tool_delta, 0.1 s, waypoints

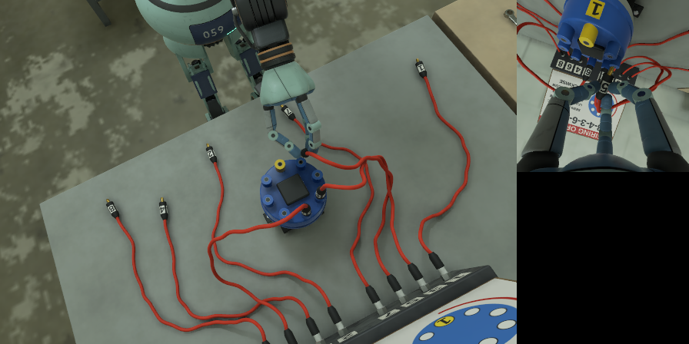R 18 591 251, 25 58 -77, 97 -10 23, 14, tips 0 -13 147, 11 11 147, -10 13 147. Base. Camera 784, -10 94 33, 99 11 0

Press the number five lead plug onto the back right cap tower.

R465472524510477498486t500526483i494482494m507480492 B499500500
